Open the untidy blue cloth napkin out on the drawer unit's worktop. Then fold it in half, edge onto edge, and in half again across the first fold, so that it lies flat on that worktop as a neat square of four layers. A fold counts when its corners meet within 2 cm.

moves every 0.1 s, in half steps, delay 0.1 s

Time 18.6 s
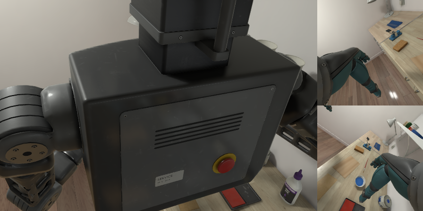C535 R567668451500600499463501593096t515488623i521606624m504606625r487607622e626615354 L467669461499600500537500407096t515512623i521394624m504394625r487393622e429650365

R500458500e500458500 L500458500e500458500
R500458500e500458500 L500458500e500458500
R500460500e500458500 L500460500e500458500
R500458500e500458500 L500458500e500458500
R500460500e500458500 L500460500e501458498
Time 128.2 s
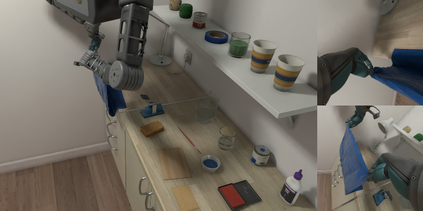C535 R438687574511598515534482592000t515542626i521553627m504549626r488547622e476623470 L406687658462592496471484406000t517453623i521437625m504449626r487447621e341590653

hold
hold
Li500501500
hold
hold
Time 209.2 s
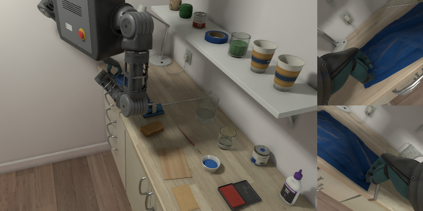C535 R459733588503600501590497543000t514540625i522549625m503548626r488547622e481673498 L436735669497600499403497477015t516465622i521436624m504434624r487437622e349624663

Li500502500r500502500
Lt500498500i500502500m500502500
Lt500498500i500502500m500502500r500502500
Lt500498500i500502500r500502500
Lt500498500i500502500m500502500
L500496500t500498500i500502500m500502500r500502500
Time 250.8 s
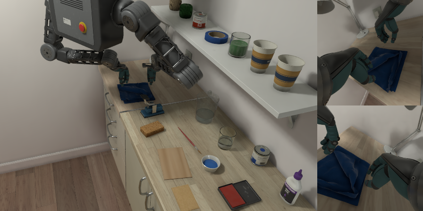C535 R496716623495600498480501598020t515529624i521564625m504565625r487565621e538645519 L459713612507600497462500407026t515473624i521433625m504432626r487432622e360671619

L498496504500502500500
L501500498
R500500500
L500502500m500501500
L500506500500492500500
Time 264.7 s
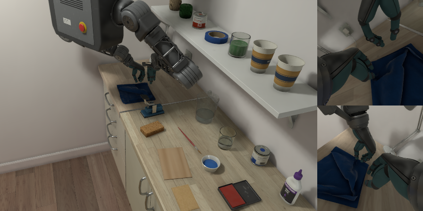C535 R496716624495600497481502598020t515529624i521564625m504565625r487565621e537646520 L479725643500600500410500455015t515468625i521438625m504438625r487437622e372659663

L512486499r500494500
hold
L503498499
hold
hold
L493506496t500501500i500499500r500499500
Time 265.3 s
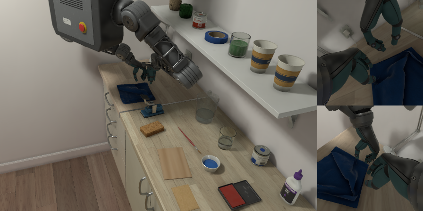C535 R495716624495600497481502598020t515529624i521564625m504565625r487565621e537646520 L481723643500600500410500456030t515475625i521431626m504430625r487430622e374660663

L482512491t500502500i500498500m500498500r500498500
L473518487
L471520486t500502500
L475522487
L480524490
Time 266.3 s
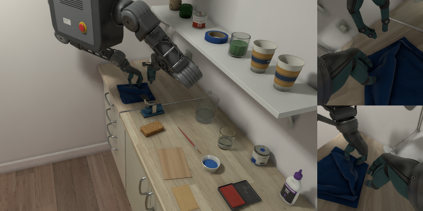C535 R496716624495600497481502598020t515529624i521564625m504565625r487565621e537646520 L473733640500600500410500456034t515478624i521429626m504428625r487428622e368661659

hold
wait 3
L498500499t500498500i500502500m500501500r500504500
L496500498t500494499i500504499m500502499r500507500
L495500497t501489498i499506499m500503499
L495500497t501488497i499507498m500504499
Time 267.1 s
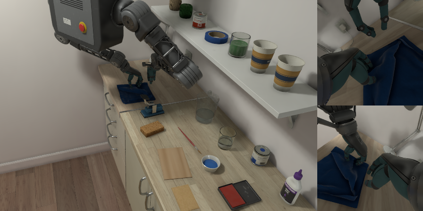C535 R496716624495600498481502598020t515529624i521564625m504565625r487565621e537646520 L473734639500600500410500456031t515476624i521430625m504429625r487431622e368661659

L495500497r500502500e499496506
L495500497t500495499i500504499m500503500r500502500
L496500500
L496500498t500498500i500502500m500502500r500502500
L496500498t500498500i500502500m500502500r500502500
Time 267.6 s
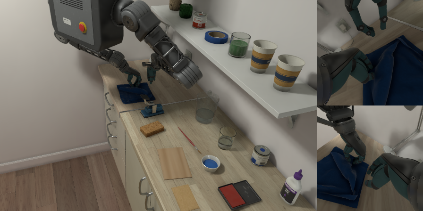C535 R496716624495600498481502598020t515529624i521564625m504565625r487565621e537646520 L472734639500600500410500456013t516464622i521438624m504434625r487436622e367661659

L495500497t500498500i500502500m500502500r500502500
L495500497t500497500i500502500m500502500r500502500
L495500497i500502500m500502500r500502500
L496500498t500498500i500502500m500502500r500502500
L495500497t500498500i500502500m500502500r500503500
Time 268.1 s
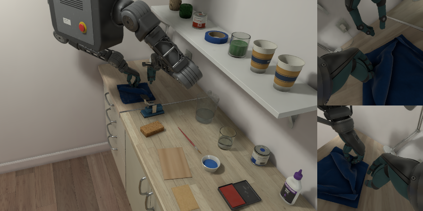C535 R495716624495600497481502598020t515529624i521564625m504565625r487565621e537646520 L471734638500600500410500456007t516461622i521441624m504437624r487439622e366661659

L495500497i500502500m500502500
L495500497t500498500i500502500m500502500r500502500
Lt500498500i500502500m500502500r500502500
Lt500497500i500502500m500502500
Lt500497499m500502499r500502500
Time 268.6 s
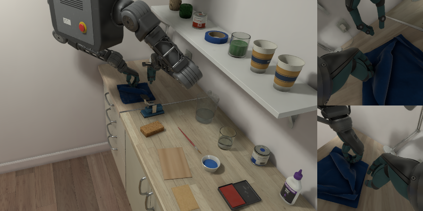C535 R496716624495600497481502598020t515529624i521564625m504565625r487565621e537646520 L469734638500600500410500456001t516458622i521444624m504440625r487443622e365661659

Li500503500m500503500r500502500
Lt500497499r500502500
Li500503499m500502500
Li500503499r500502500
Lt500497499i500503499m500501499
hold
Lm500501500
Li500503499
L499492497
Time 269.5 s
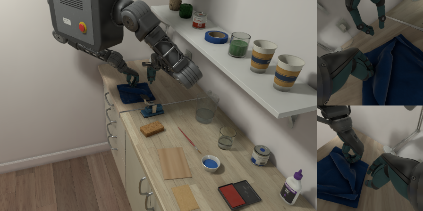C535 R496716624495600497481502598020t515529624i521564625m504565625r487565621e537646520 L469734638500600500410500456000t516456622i521446624m504444624r487447622e365661659

L500484496
L498478495t500496499
L498474495
L498476495r500501500
L501480494t499503502i500502501m500502501r500506500
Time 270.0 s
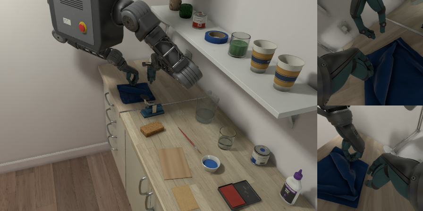C535 R495716624495600498481502598020t515529624i521564625m504565625r487565621e537646520 L469729637500600500410500455000t516456622i521446624m504444624r487447622e365660660

L500488496t499502502r500502500
Lt500501502i500503501m500503501
Li500503500
Lt501497499i500504499m500501500
Lt501491497i499507498m500503499
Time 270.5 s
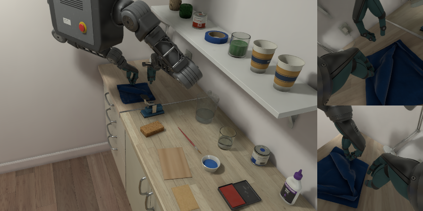C535 R496716624495600497481502598020t515529624i521564625m504565625r487565621e537646520 L469727636500600500410500456000t515458624i521448626m504447625r487449622e364660660

Lt501490496i499507497
Lt500496499i500504499m500501500
R503502504 L500496500500494500500t501499500i500502499m500499500r500499500
R505504507 L499490497500486500500t501502500i500499499m500498500r500497500
R509508513501500498500 L500484496500478500500t500509500i500489501m500492500r500492500
R512512517 L501480494500470500500t500504500i500497499m500497500r500496500
R514514521501500498500 L500484496500466500500t500511501i500490500m500490501r500489500
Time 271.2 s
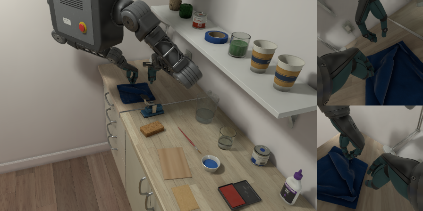C535 R497716625496600498481501598020t515529624i521564625m504565625r487565621e537647521 L469725635500600500415500448000t515460624i521445626m504446625r487446622e364661657

R516514521501500498500 L500490496500466500500t500504500i500498499m500497500r500496500
R516514521502500496500 L501496498500466500500t500511500i500490500m500489500r500491499
R516512521 L502496496500466500500t500502500i500498500m500498500r500498500e518518469
R516514521502500496500 L502496496500466500500t500510500i500490500m500490500r500490500
R516514521 L502496496502466501500t500503500i500497500m500497500r500496500
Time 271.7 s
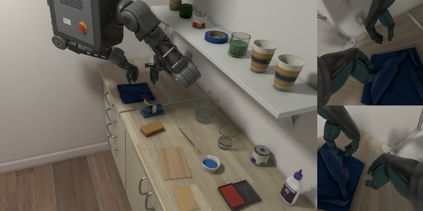C535 R500720631498600499480501598020t515529624i521564625m504565625r487565621e537649525 L469722634500600500434500425022t515471624i521435625m504435625r487435621e367666649

R514514521 L501496498501466503500t500510500i500490500m500490500r500490500
R516512521503500499500 L502496496499466502500t500502500i500498500m500498500r500498500
R513510518 L501496498500470500500t500508500i500492500m500492500r500492500
R507508513501500498500 L499498497500478500500
R504506506 L500498500500488500500
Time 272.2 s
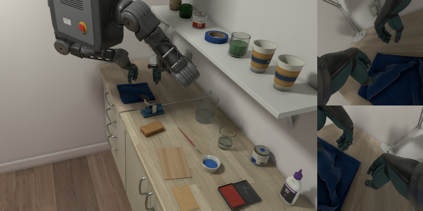C535 R505724636499600500480500598020t515529624i521564625m504565625r487565621e536650529 L469721634500600500460500408037t515479624i521427625m504427625r487427622e372670639

L502498501
hold
hold
L501504503500508500500t501499500i500502500m500501500r500501500e499496515
L501508507500516500500t501497500i500504500m500504500r500504500
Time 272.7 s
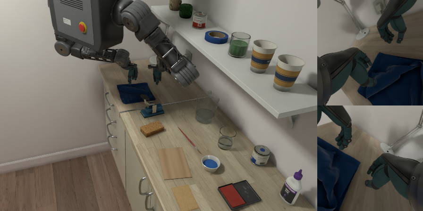C535 R505724637500600500480500598020t515529624i521564625m504565625r487565621e536651530 L469721634500600500465500406047t514484624i521422625m504422625r487422622e373671638

L503510513500526500500t501494500i500502500m500501500
L503512513500532500500t500496500i500504500m500504500r500504500
L503514513500536500500t500497500i500502500m500501500r500503500
L502516514500536500500t500494499i499505499m500503499r500504500
L503516513501536498500t500499500i500501500m500501500
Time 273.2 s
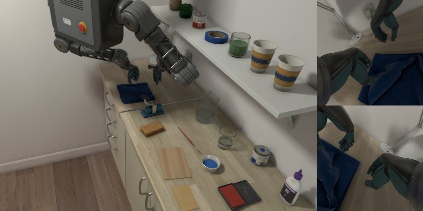C535 R505724637500600500480500598020t515529624i521564625m504565625r487565621e536651530 L470724636500600500444500417038t515479624i521426625m504426625r487426622e370668646

L503514513501534498500t500496500i500503500m500502500r500503500
L502516510498524499500t499500500m500504500e494484530
L501518507498514499500t500497500m500501500
L501520503t500501500i500501500m500503500
L500520500500502500500t500497500i500502500m499500500
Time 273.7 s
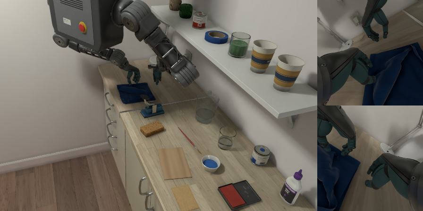C535 R505724637500600500480500598020t515529624i521564625m504565625r487565621e536651530 L471728639500600500425500433030t515475624i521430625m504429625r487430622e367664653

L501522498t500501500i500499500
L502522501i500500501m500501500
L500520500i500499500
L500516500i500501500
L500510500
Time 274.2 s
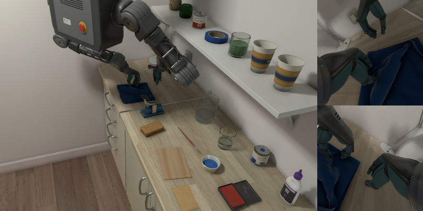C535 R505724637500600500480500598020t515529624i521564625m504565625r487565621e536651530 L471733639500600500425500434030t515475624i521430626m504431625r487431622e367665652

hold
L498504499
R500500500 Lr500499500
L498502499
Li500501500r500503500
L496502498t500495499i500503499m500501500r500506500
L495502497t501491499i500505499m500502500
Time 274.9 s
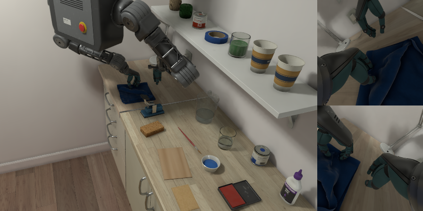C535 R505724637500600500480500598020t515529624i521564625m504565625r487565621e536651530 L471735639500600500425500434029t515475624i521431625m504431625r487431621e368665652

L496500496t501489498i500506499m500503500
L497500496t501491498i500505499m500503499r500502500
L497500496t500494498i500505499m500503499r500503500
L497500496t500496499m500503499
L496500496
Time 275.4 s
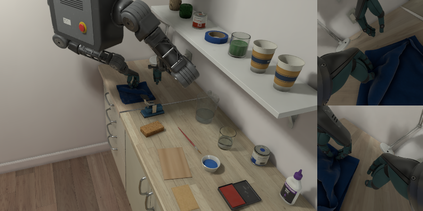C535 R505724637500600500480500598020t515529624i521564625m504565625r487565621e536651530 L470735638500600500425500434012t516463622i521439624m504435624r487437621e367665651

L496500496i500501500m500502500r500502500
L495500497t500498500i500502500m500502500
L496500498
L497500496t500498500m500502500r500502500
L497500496t500498500i500502500m500502500r500502500
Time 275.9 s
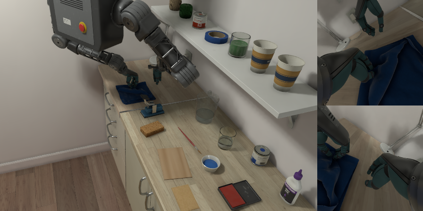C535 R505724637500600500480500598020t515529624i521564625m504565625r487565621e536651530 L469735637500600500425500434006t516460622i521442624m504438624r487440621e366665651

L497500496r500502500
L496500498t500498500i500502500m500502500r500502500
Li500502500r500502500
L498500499t500498500m500502500r500502500
Lt500497499i500503499r500502500
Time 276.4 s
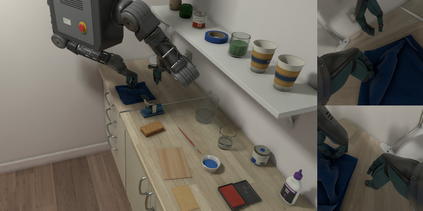C535 R505724637500600500480500598020t515529624i521564625m504565625r487565621e536651530 L468735637500600500425500434001t516459622i521444624m504441624r487443621e365665651

Lm500502500r500502500
Lt500497499
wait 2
L500494500i499503499m500501500
L501488498r500501500
L499484497
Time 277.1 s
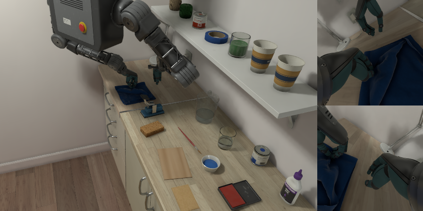C535 R505724637500600500480500598020t515529624i521564625m504565625r487565621e536651530 L468734637500600500425500434000t516458622i521444624m504443624r487446621e365665651

L499484497t500496499i500504499
L498484499
L499484497e503496508
L499484497m500501500r500501500
L501486498
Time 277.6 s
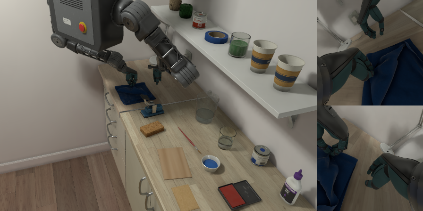C535 R505724637500600500480500598020t515529624i521564625m504565625r487565621e536651530 L468730636500600500425500434000t516458622i521444624m504443624r487446621e365664652

L500492500
Lt500496499i500505499
hold
L500500500m500501500
Lt500495498r500501500
L499498497500498500500t500494498i499505498
L497492492500494500500m500501499
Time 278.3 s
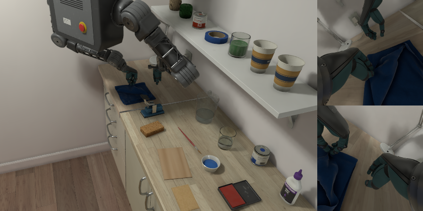C535 R505724637500600500480500598020t515529624i521564625m504565625r487565621e536651530 L468728636500600500425500434000t516458622i521445625m504445624r487448621e365664652

L494486486500488500500
L492482480500484500500
L489480477500480500500m500501500
L491482473500476500500
L491486469500472500500
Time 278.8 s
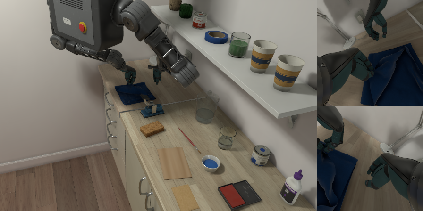C535 R505724637500600500480500598020t515529624i521564625m504565625r487565621e536651530 L466724631500600500434500425000t515458622i521444625m504445624r487448621e365666648

L491488464500468500500
L490492462501464503500e519520449
L492498462501462503500e522518446
L494504463500462500500e523516445
L494510463500462500500
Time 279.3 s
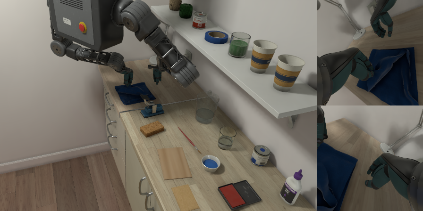C535 R505724637500600500480500598020t515529624i521564625m504565625r487565621e536651530 L463722622500600500460500408000t515458622i521444625m504445624r487448621e368671635

L495512466500464500500
L498514468500464500500
L496514471502464501500
L497514474500470500500
L498510481500480500500
